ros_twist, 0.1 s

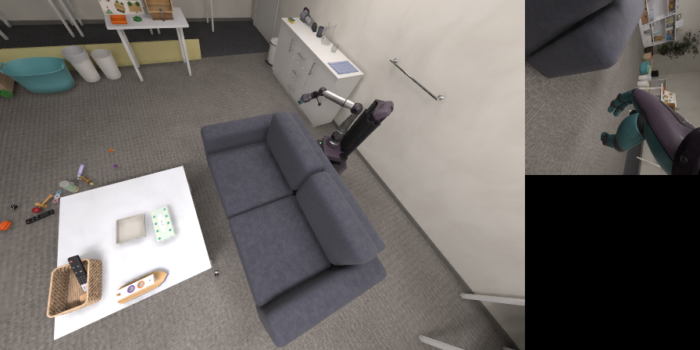R 480 -262 701, 14 -51 -85, 90 41 -10, 41, tips 15 19 124, 23 75 125, 6 75 125, -10 40 66, -21 39 59. Base. Camera 866 1350 1864, -7 -49 -87, -98 -14 16

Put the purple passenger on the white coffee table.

twist: {linear: {x: 0.000, y: 0.000, z: 0.000}, angular: {x: 0.00, y: 0.00, z: 0.00}}
gripper: {position: 0.041}
thumb: {thumb_x: 0.000, thumb_y: 0.000, thumb_z: 0.000}
index: {index_x: 0.000, index_y: 0.000, index_z: 0.000}
middle: {middle_x: 0.000, middle_y: 0.000, middle_z: 0.000}
ring: {ring_x: 0.000, ring_y: 0.000, ring_z: 0.000}
little: {little_x: 0.000, little_y: 0.000, little_z: 0.000}
cmd_vel: {linear: {x: 0.191, y: -0.250}, angular: {z: 0.11}}
